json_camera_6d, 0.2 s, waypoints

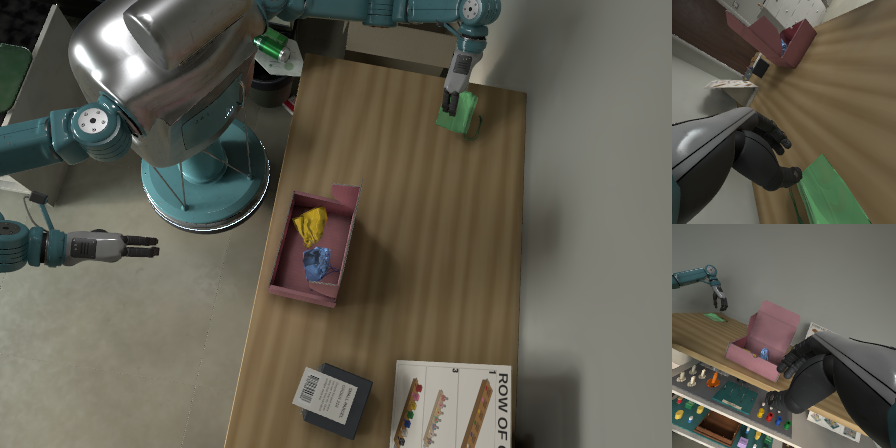R -376 36 942, 38 1 92, 92 12 -38, 32, tips 15 23 125, 21 70 125, 4 70 126. L 287 -304 1201, 12 38 92, 33 -88 33, 31, tips 15 -23 124, 21 -70 125, 4 -70 125. Base. Camera 1919, 8 -30 -95
{"right": {"position": [-0.376, 0.036, 0.942], "rotation": [0.113, -0.993, -0.032, 0.916, 0.117, -0.384], "gripper": 0.032, "thumb": [0.015, 0.023, 0.125], "index": [0.021, 0.070, 0.125], "middle": [0.004, 0.070, 0.126]}, "left": {"position": [0.287, -0.304, 1.201], "rotation": [-0.936, -0.266, 0.230, 0.332, -0.884, 0.329], "gripper": 0.031, "thumb": [0.015, -0.023, 0.124], "index": [0.021, -0.070, 0.125], "middle": [0.004, -0.070, 0.125]}, "base": [0.000, 0.000, 0.000]}

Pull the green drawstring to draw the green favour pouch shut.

{"right": {"position": [-0.375, 0.037, 0.943], "rotation": [0.114, -0.993, -0.033, 0.916, 0.118, -0.382], "gripper": 0.032, "thumb": [0.015, 0.023, 0.125], "index": [0.021, 0.070, 0.125], "middle": [0.004, 0.070, 0.126]}, "left": {"position": [0.287, -0.302, 1.203], "rotation": [-0.937, -0.267, 0.227, 0.332, -0.884, 0.328], "gripper": 0.031, "thumb": [0.015, -0.024, 0.124], "index": [0.021, -0.069, 0.125], "middle": [0.004, -0.070, 0.125]}, "base": [0.000, 0.000, 0.000]}
